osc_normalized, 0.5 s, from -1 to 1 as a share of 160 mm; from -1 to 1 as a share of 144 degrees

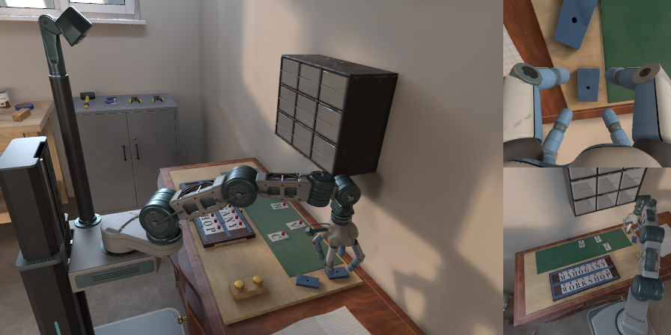R 672 -347 74, 8 1 -100, 81 58 7, 74, tips 0 -46 158, 46 0 157, 0 47 158, -46 0 157. Base. Camera 91 -989 775, 36 83 -43, 93 -37 4

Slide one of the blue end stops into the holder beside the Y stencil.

[0.052, -0.003, -0.081, -0.001, 0.000, -0.001, 0.08, 0.000, 0.000, 0.000, 0.000, 0.000, 0.000, 0.000, 0.000, 0.000, 0.000, 0.000, 0.000, 0.000, 0.000, 0.000]
